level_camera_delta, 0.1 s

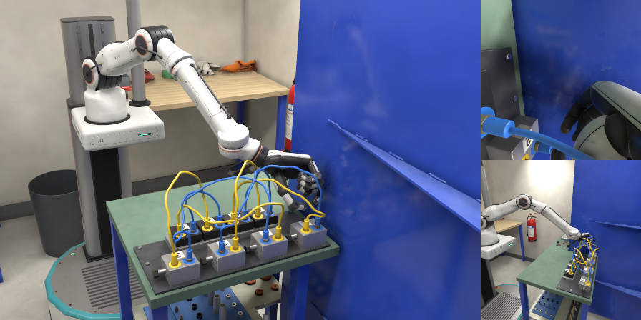R 214 680 1196, 50 61 -61, 78 0 63, 13, tips 24 43 155, 24 92 157, 8 61 105, -14 57 94, -30 55 85. Base. Camera 787, 1 41 91, 100 -2 0

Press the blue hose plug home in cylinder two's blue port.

R499499499t500500500i500499500m500500500r500500500l501500499 B500500500
